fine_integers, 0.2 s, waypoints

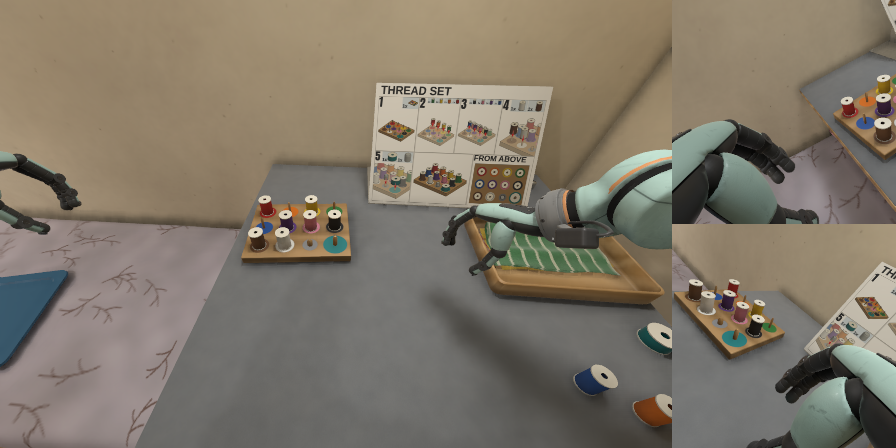R 481 -194 146, -11 35 -93, 94 35 2, 46, tips 13 10 105, 18 69 105, 3 69 105. L 477 366 231, 0 -33 -94, -100 -3 1, 36, tips 13 -15 104, 18 -64 105, 3 -64 105. Base. Head 0 28. Camera 225 0 451, 72 0 -69, 0 -100 0
48072,-19365,14624,-16106,-23190,-3319,4644,1265,963,10454,1760,6853,10542,325,6881,10497,47728,36629,23142,20721,-20044,3433,3621,1284,-1481,10448,1816,-6358,10520,321,-6366,10527,0,0,0,-3,4888

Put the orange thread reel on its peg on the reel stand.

45071,-23364,13624,-15996,-23195,-3218,4644,1283,927,10454,1758,6868,10543,327,6890,10497,47730,36660,23133,20778,-20048,3393,3676,1296,-1551,10451,1812,-6362,10517,332,-6438,10542,16,-5,-5,-3,4969
